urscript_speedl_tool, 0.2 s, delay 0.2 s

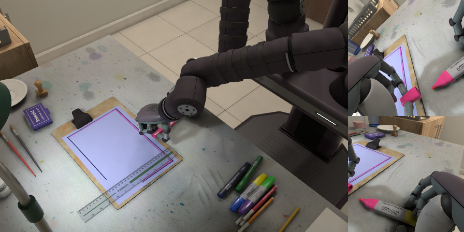R 27 785 728, -28 87 -40, -82 0 57, 19, tips 15 17 122, 15 68 123, 7 35 80, -9 32 70, -22 32 63. L -54 765 616, -6 99 -8, 81 0 -58, 3, tips 17 -29 121, 17 -55 122, 7 -38 66, -9 -37 58, -23 -35 52. Camera 1523, 0 74 68, 100 0 0

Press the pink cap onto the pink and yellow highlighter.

speedl(in_tool([-0.002, -0.001, 0.002, 0.00, 0.00, 0.00]), a=5) # right
rq_move(210) # right
set_thumb([0.000, 0.000, 0.000]) # right
set_index([0.000, 0.000, 0.000]) # right
set_middle([0.000, 0.000, 0.000]) # right
set_ring([0.000, 0.000, 0.000]) # right
set_little([0.000, 0.000, 0.000]) # right
speedl(in_tool([0.000, 0.000, 0.000, 0.00, 0.00, 0.00]), a=5) # left
rq_move(255) # left
set_thumb([0.000, 0.000, 0.000]) # left
set_index([0.000, 0.000, 0.000]) # left
set_middle([0.000, 0.000, 0.000]) # left
set_ring([0.000, 0.000, 0.000]) # left
set_little([0.000, 0.000, 0.000]) # left
